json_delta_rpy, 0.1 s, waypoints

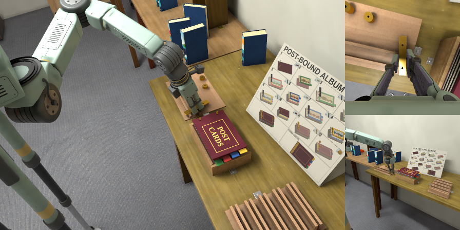R 674 -80 34, 26 0 -97, -2 -100 0, 17. Camera 281 -781 817, 28 65 -71, 84 -53 -15

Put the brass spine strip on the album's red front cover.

{"arm": {"position": {"x": -2.9, "y": -6.3, "z": 34.7}, "rotation": {"roll": -0.3, "pitch": -0.4, "yaw": 0.1}, "grip": 0.00}}
